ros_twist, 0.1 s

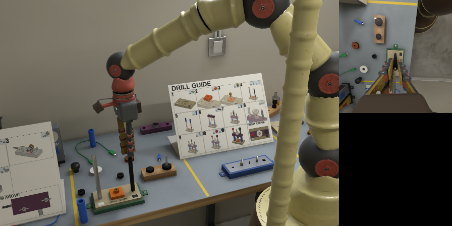R 394 438 188, 0 0 -100, -100 -2 0, 12. Base. Camera -503 656 765, 83 -33 -44, -39 -92 -3

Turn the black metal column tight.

twist: {linear: {x: 0.000, y: 0.000, z: 0.000}, angular: {x: 0.00, y: 0.00, z: -1.75}}
gripper: {position: 0.007}
cmd_vel: {linear: {x: 0.000, y: 0.000}, angular: {z: 0.00}}
